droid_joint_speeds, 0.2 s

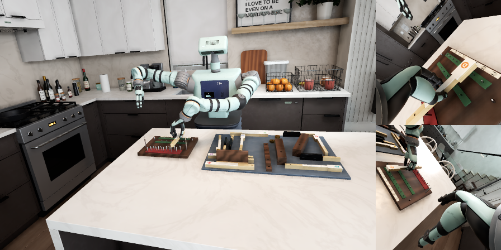R joints 135 119 -118 122 116 -70 33, 408 -392 1121, 0 0 -100, 97 25 0, 81, tips 13 -10 103, 20 89 104, 5 90 105. L joints 82 7 -46 51 106 -85 -15, 540 -130 979, 0 0 -100, -1 100 0, 8, tips 13 -29 104, 20 -49 106, 5 -50 105. Torso joints 261. Base. Camera 1664 279 1450, -90 -28 -33, -27 96 -8

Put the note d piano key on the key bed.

[0.00, 0.00, 0.00, 0.00, 0.00, 0.00, 0.00, 0.00, 0.000, 0.000, 0.000, 0.000, 0.000, 0.000, 0.000, 0.000, 0.000, -0.05, 0.01, 0.02, 0.02, 0.07, -0.03, -0.02, 1.00, 0.000, 0.000, 0.000, 0.000, 0.000, 0.000, 0.000, 0.000, 0.000, 0.000, 0.000, 0.000, 0.00]
